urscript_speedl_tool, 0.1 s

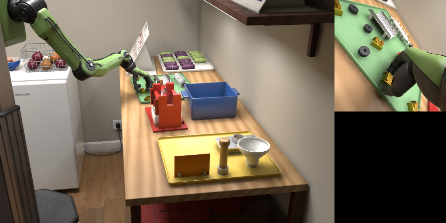R -143 736 1968, 10 98 -17, 87 0 49, 38, tips 15 21 124, 21 74 125, 4 75 125, -13 75 122. Base. Camera 763, 0 40 91, 100 1 0

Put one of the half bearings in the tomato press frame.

speedl(in_tool([0.000, 0.000, 0.000, 0.00, 0.00, 0.00]), a=5)
rq_move(149)
set_thumb([0.000, 0.000, 0.000])
set_index([0.000, 0.000, 0.000])
set_middle([0.000, 0.000, 0.000])
set_ring([0.000, 0.000, 0.000])
set_base([0.000, 0.000, 0.00])
